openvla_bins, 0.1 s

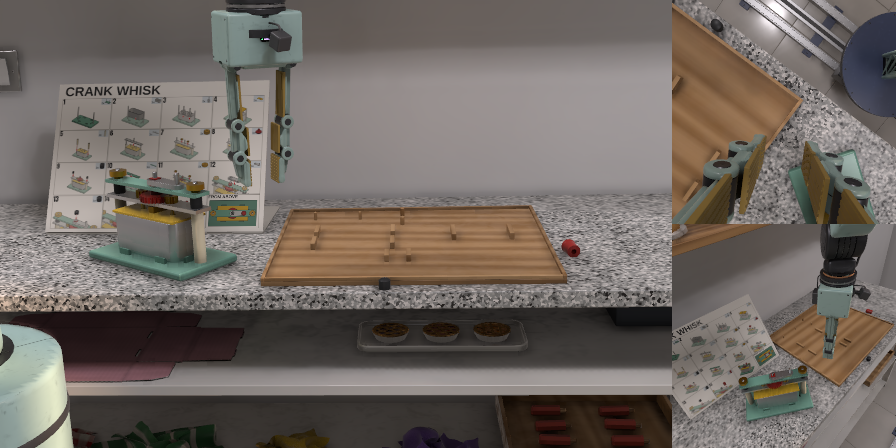R -117 -89 1493, 1 96 28, -91 13 -40, 42. Base. Camera 492, -3 -96 -27

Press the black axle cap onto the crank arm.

143 138 123 128 138 131 61 128 128 128
